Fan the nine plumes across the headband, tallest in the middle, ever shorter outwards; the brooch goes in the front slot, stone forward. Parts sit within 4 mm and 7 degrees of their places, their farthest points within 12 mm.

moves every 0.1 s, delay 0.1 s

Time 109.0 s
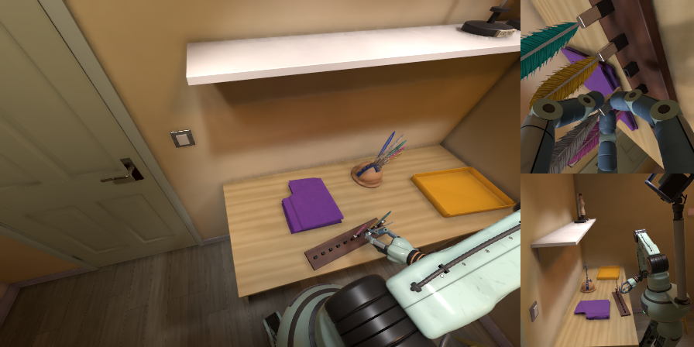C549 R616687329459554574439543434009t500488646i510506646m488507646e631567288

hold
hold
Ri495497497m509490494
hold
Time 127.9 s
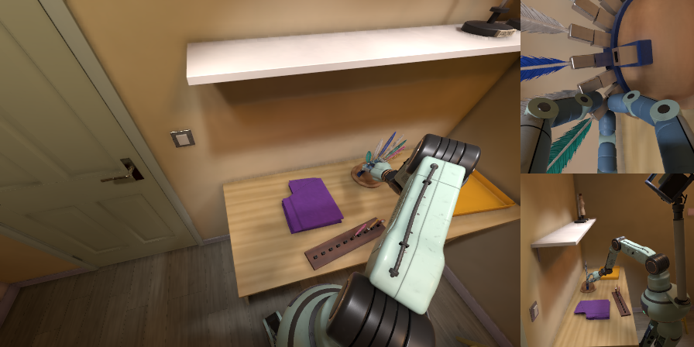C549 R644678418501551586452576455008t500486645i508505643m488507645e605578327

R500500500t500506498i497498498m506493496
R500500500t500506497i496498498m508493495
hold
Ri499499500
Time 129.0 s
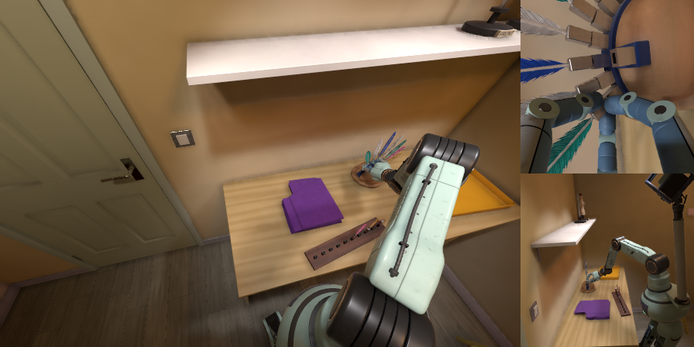C549 R644679418503553585452575455005t500487645i505503642m489507645e605578327

R502503501
R501501500501499501500
hold
hold
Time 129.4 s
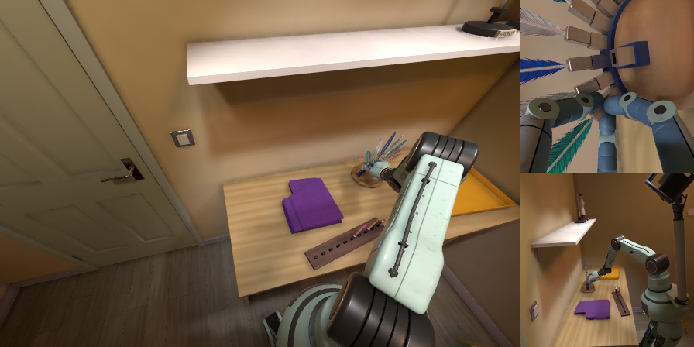C549 R644679418504555584452575454005t500487645i505503642m489507645e604577328

hold
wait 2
R500500500t500505498i498499499m506494496
R499499500t500501499i499500499m502498499
R499498499t500501500i499500500m500499500
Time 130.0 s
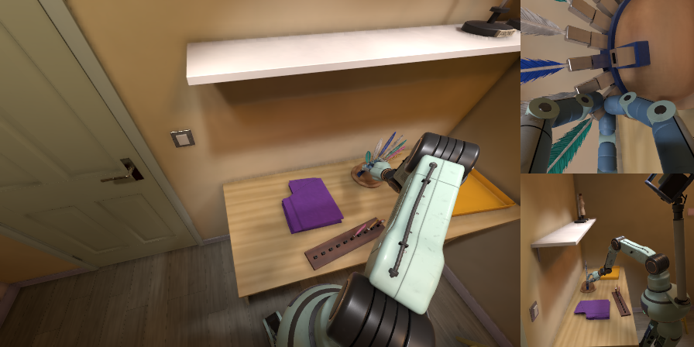C549 R644679418503554584452575454005t500487645i505503642m489507645e604577327

R499497499t500501500i499500500m500499500
R499497499t500501500
Ri499499499m501499499
Rt500501499m501498499
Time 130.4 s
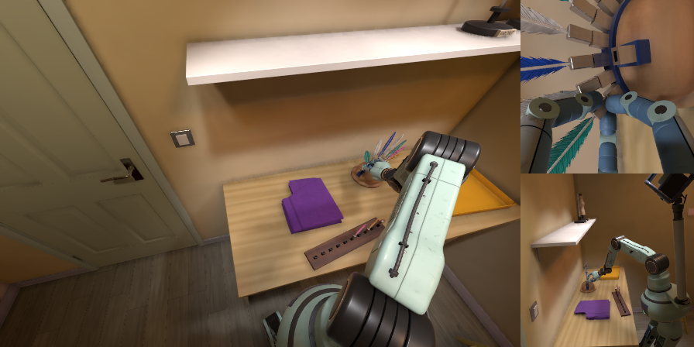C549 R644678418503554584452575454007t500486646i506504643m488508646e604576327

Ri498499498
hold
Rt500502499m501497499
Rt500500499i499499498m500498499
hold
Ri500500499
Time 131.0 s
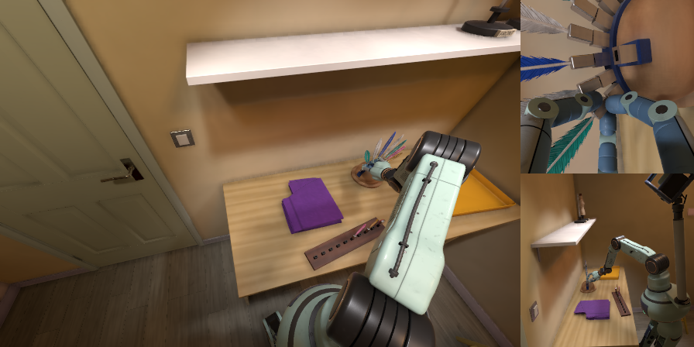C549 R644678418503554584452575454007t500486645i506503642m488508645e604576327

Ri501501501m500498499
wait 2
R501498495m500498499
R501496491t500496501i503502504m497501501
R500494491499501498500t500496502m497502502
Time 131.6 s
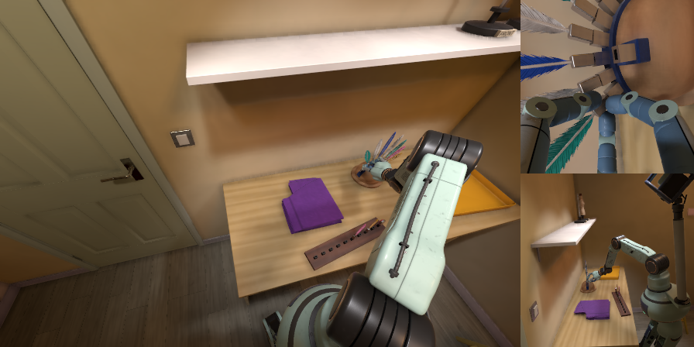C549 R644677416503554584452575454009t500485645i506504642m487507645e604576327

R499493493496502497500
R497492496493502496500t500498501i498499501
R496492497491503496500i497498501
R497493498492503497500
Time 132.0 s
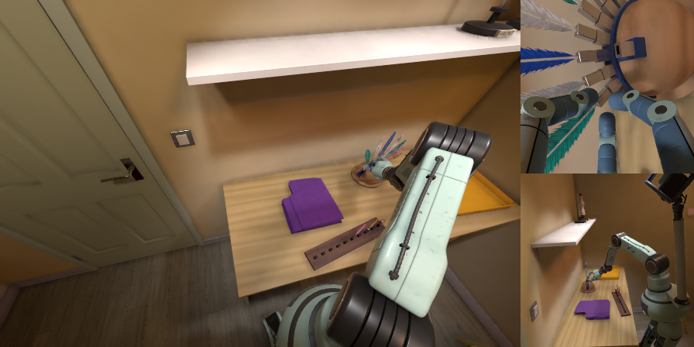C549 R643674414508560580454574450015t500481647i508505646m484509647e602570326

R498494499495502498500i496498500
R499497500497501499500t500503499i497498498m504498498
Rt500507497i494496495m508495496
R500500500t500505500i498499500m504498500
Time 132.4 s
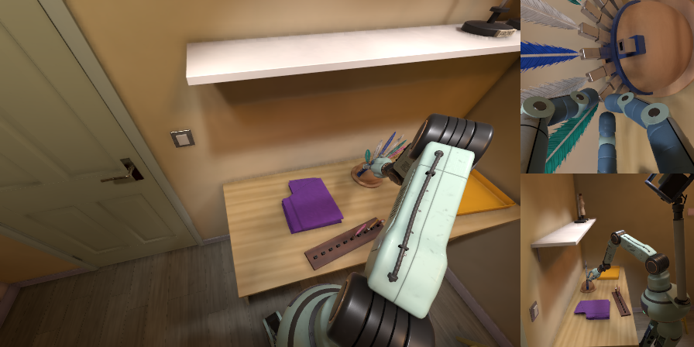C549 R643672413512565575455571446010t500482646i504502646m486508646e598565326

Ri500500502
Rt500501502m501500502
Rt500504501m503498501
Rt500505500m504498500
